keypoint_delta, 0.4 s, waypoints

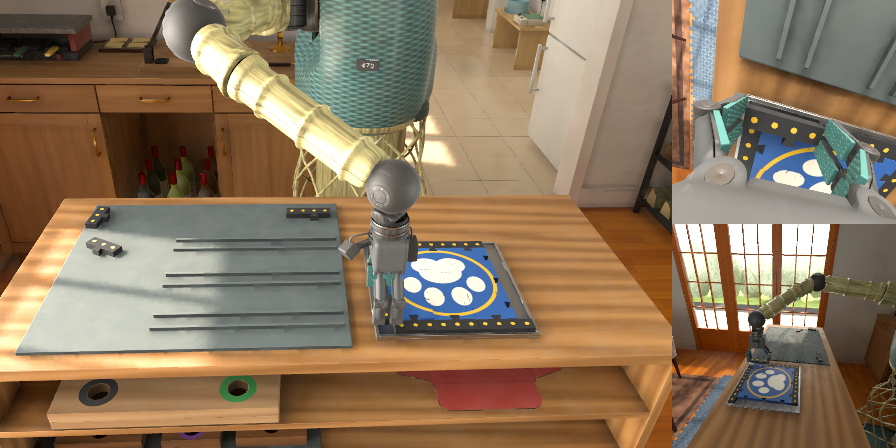R 102 681 827, 0 100 0, -5 0 100, 94. Base. Camera 725, 1 53 85, 100 -2 0

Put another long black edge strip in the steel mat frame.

R502504501501500507499500489 B500500500
